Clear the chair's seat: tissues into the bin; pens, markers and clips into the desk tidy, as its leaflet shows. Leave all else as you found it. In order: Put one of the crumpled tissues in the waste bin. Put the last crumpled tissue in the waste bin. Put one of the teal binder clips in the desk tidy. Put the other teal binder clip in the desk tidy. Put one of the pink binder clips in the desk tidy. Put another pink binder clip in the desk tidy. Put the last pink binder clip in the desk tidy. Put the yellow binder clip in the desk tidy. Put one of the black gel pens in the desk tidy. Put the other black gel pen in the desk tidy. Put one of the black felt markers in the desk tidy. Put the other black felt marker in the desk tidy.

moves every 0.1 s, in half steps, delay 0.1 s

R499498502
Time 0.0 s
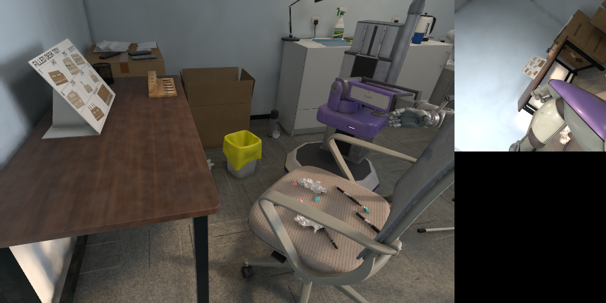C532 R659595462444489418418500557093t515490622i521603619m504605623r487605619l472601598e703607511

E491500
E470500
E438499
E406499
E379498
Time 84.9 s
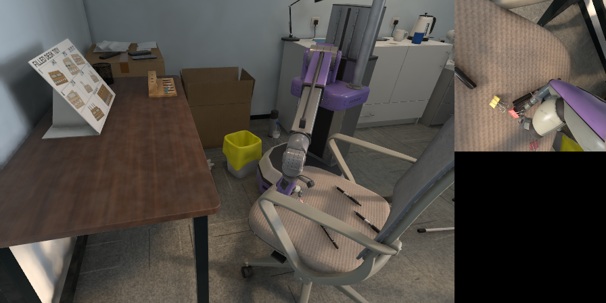C532 R574682459562566542432572486001t521534622i521564623m506536587r491531578l481533570e569621468

hold
Ri500501500
Ri500501500
Rt500510498i500493499
Ri500493499
Rt500509498i500493498
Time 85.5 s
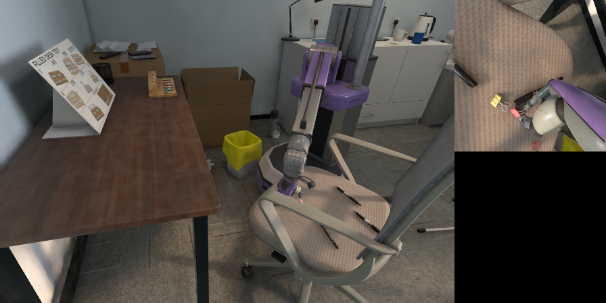C532 R575683460562566542432572486000t521539622i521560622m506536587r491531578l481533570e570622468

Rt501504499i500495499
Rt501503499i500494498
Rt501505498i500493498
Rt501507497
Rt502508496
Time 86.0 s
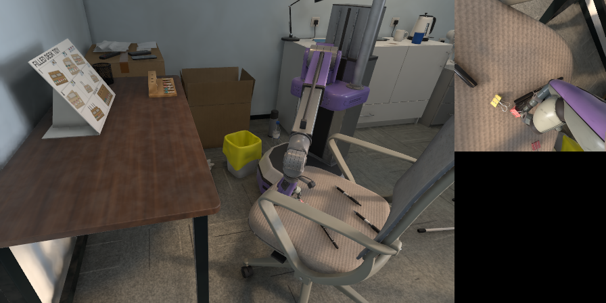C532 R575683460562566542432572486000t521543621i522555621m506536587r491531578l481533570e570622468

Rt502510496
Rt502510496
hold
hold
R499474502
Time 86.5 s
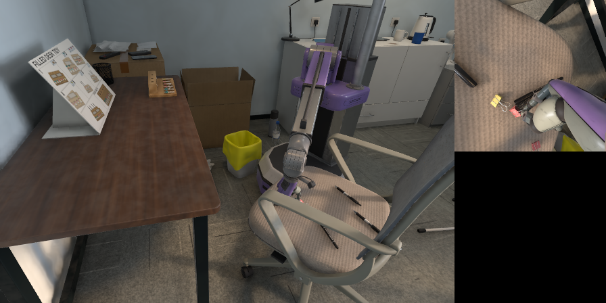C532 R575683460562566542432572486000t522545620i522557622m506536587r491531578l481533570e570622468

R498448503
R492424514499506502500
R485410530499514502500
R471408557496524502500
R462418582493534505500
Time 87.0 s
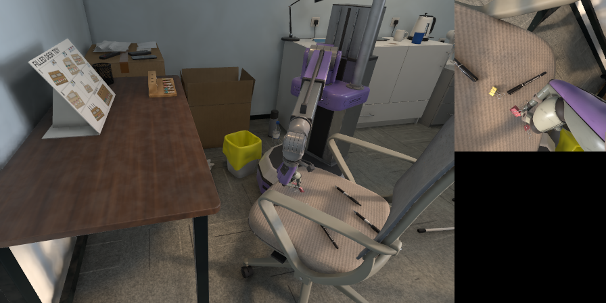C532 R572666464564568537430571491000t522545620i522557622m506536587r491531578l481533570e568609473

R456424592493540505500
R452428590494544506500
R440434579494548506500
R428438564493550505500
R415444546494550503500
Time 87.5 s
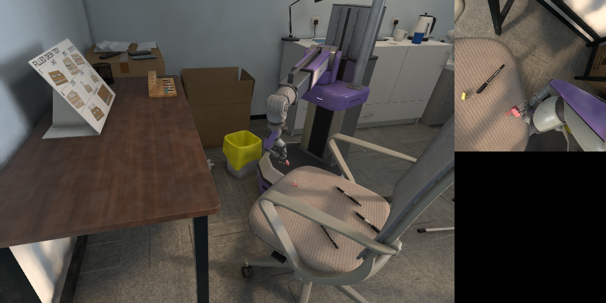C532 R558647485568573504428567515000t522545620i522557622m506536587r491531578l481533570e559590502

R406446533495552504500
R399446531495552504500
R397446533495550504500
R400446537494550503500
R401446542494550503500
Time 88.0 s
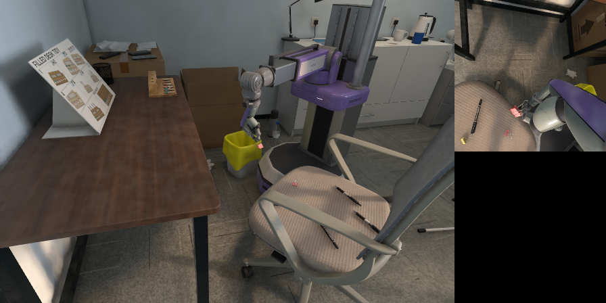C532 R531632493559574468440567544000t522545620i522557622m506536587r491531578l481533570e539577518

R403446548494550503500
R406446550494550503500
R408446555494550503500
R412446560495548501500
R414446564495548501500
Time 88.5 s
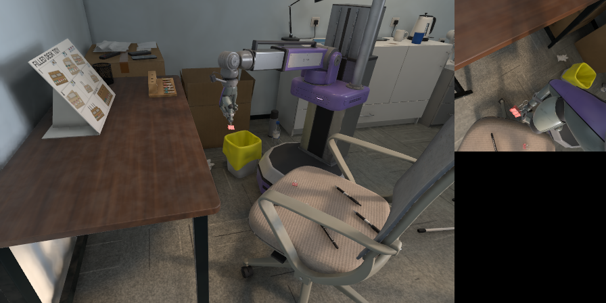C532 R504617506535572440465569563000t522545620i522557622m506536587r491531578l481533570e521565533

R417444567492548502500
R421444572492546502500
R425444577493546500500
R431446578493546500500
R433446579493544500500
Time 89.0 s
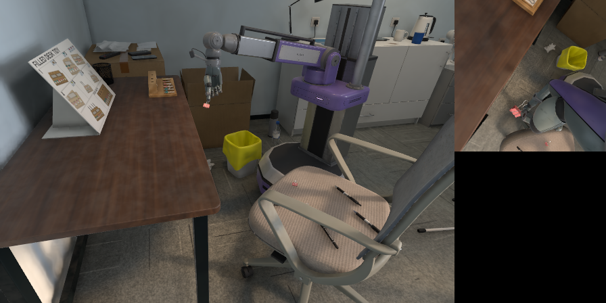C532 R481602524505568427495573568000t522545620i522557622m506536587r491531578l481533570e507554552

R437446584493544500500
R440446588493544500500
R446446589493544500500
R447446592492546502500
R448452593491544499500
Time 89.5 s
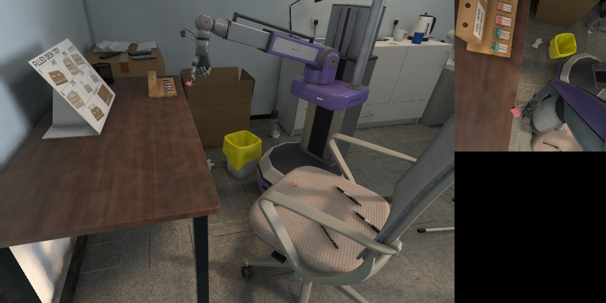C532 R463588548473562427522578559000t522545620i522557622m506536587r491531578l481533570e498542573

R445458595492544498500
R437476595494544494500
R433494591493542492500
R426516587494540490500
R422532582496536486500
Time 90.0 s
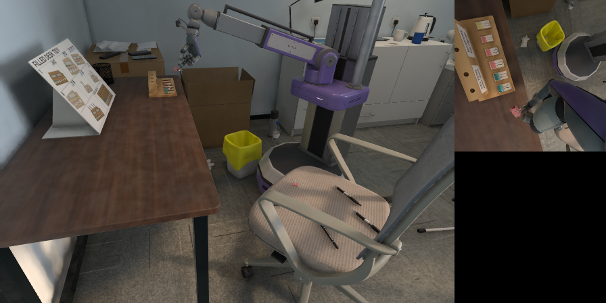C532 R445581573449560439546580539000t522545620i522557622m506536587r491531578l481533570e487535593

R421544579496534484500
R428550576496532486500
R440560567498528487500
R452566555499522490500
R473564535499514495500
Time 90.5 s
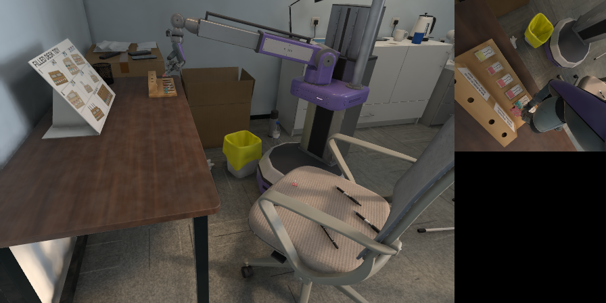C532 R426596594442566453566573520000t522545620i522557622m506536587r491531578l481533570e465545609

R493554512
R502530501
R503508499
hold
hold
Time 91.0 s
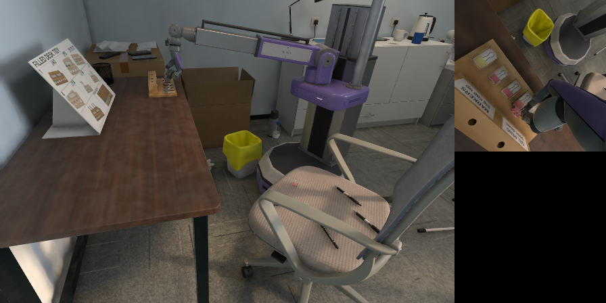C532 R423606597441566455567572517000t522545620i522557622m506536587r491531578l481533570e461555612

hold
hold
hold
R504498500
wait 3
R505500503493500496500
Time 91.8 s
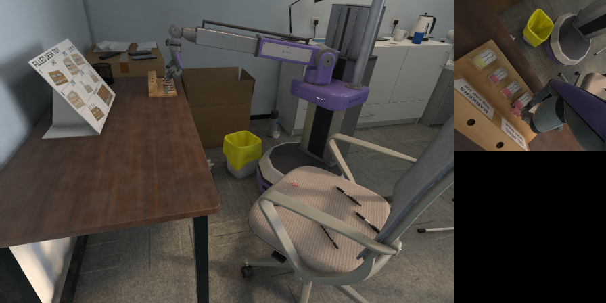C532 R424605597441566455567572517000t522545620i522557622m506536587r491531578l481533570e461555612

R510502506485498494500
R512504507482498494500
R512506507482498494500
R505508507483500490500
R499508506484500488500
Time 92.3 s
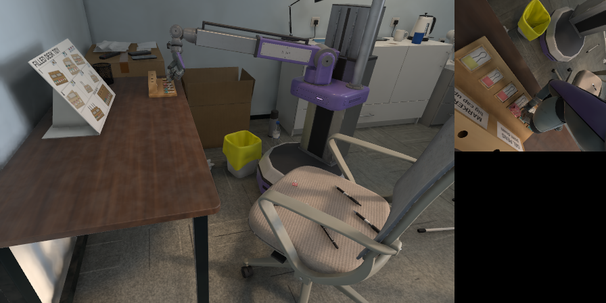C532 R426607598445563445571570508000t522545620i522557622m506536587r491531578l481533570e461557618

R498504503491500492500
R498500503
R499500502502500501500
R499500502504500505500
R503500499510498511500
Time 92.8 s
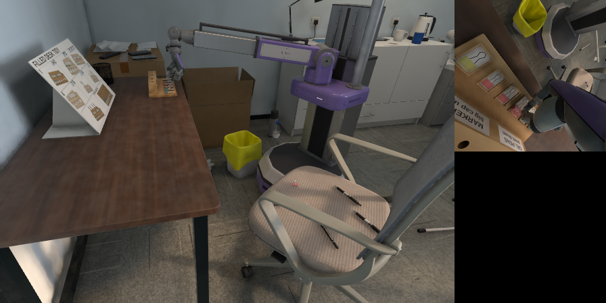C532 R425608598447562443574567504000t522545620i522557622m506536587r491531578l481533570e458559622

R507502495517498515500
R508504493519500516500
R508502493517500515500
R506500497510500511500
hold
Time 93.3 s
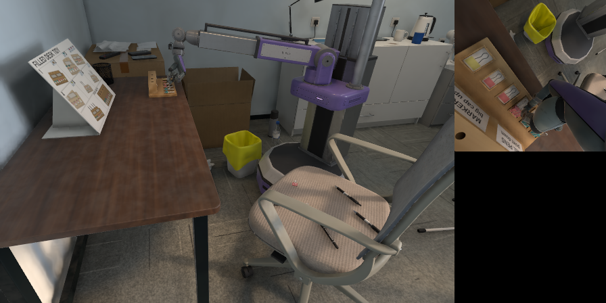C532 R426609598440563451565574515000t522545620i522557622m506536587r491531578l481533570e464559616

hold
hold
Rt502489502i500503500
Rt503489503i499503501
Rt504488502
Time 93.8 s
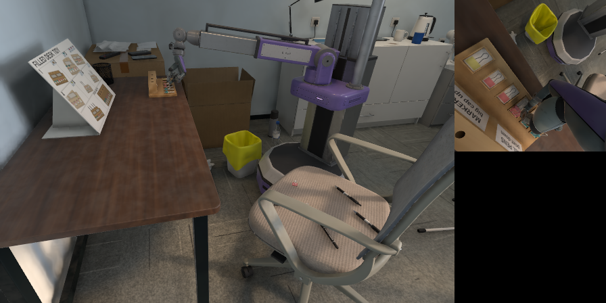C532 R426609598439562451565575515000t523541621i522558622m506536587r491531578l481533570e466559615

Rt499492501i499506501
Rt497498500i500503500
Rt496501500i500503501
Rt497502500
Rt498502500
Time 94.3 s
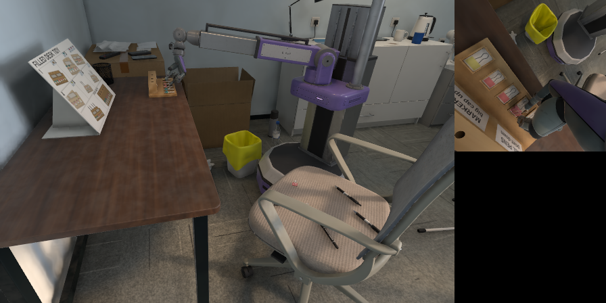C532 R426609598439562451565575515002t522533623i521564623m506536587r491531578l481533570e466559615

hold
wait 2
R518482513
R536468521
R559482498500496500500
R573510462500490500500
